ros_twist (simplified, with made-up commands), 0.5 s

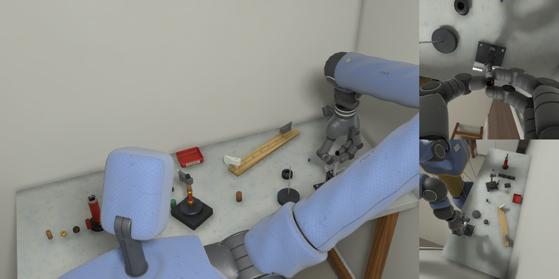R 440 -681 151, 1 0 -100, 14 -99 0, 1, tips 0 -14 159, 15 14 161, -15 5 158. Base. Camera -548 7 1211, 74 -21 -64, -32 -95 -5

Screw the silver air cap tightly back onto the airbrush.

twist: {linear: {x: 0.003, y: 0.008, z: 0.001}, angular: {x: 0.00, y: 0.01, z: -1.37}}
gripper: {position: 0.000}
thumb: {thumb_x: 0.000, thumb_y: -0.001, thumb_z: 0.002}
index: {index_x: 0.000, index_y: -0.003, index_z: -0.002}
middle: {middle_x: 0.000, middle_y: 0.000, middle_z: 0.000}
cmd_vel: {linear: {x: 0.000, y: 0.000}, angular: {z: 0.000}}
